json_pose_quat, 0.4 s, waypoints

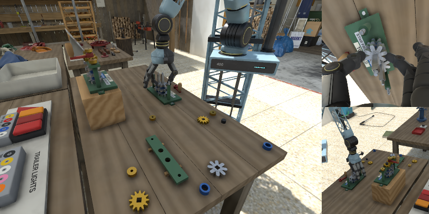R 404 -328 94, 0 0 -100, 45 -89 0, 46, tips 0 -36 176, 30 95 177, 0 34 178, -30 94 177. Base. Camera 1179 -36 436, -79 -31 -52, -36 93 -2
{"arm": {"position": [0.404, -0.328, 0.094], "rotation": [0.001, 0.973, 0.233, -0.001], "gripper": 0.046, "thumb": [0.000, -0.036, 0.176], "index": [0.030, 0.095, 0.177], "middle": [0.000, 0.034, 0.178], "ring": [-0.030, 0.094, 0.177]}, "base": [0.000, 0.000, 0.000]}

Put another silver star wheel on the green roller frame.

{"arm": {"position": [0.413, -0.312, 0.152], "gripper": 0.057, "thumb": [0.000, -0.042, 0.176], "index": [0.030, 0.111, 0.168], "middle": [0.000, 0.039, 0.178], "ring": [-0.030, 0.110, 0.168]}}
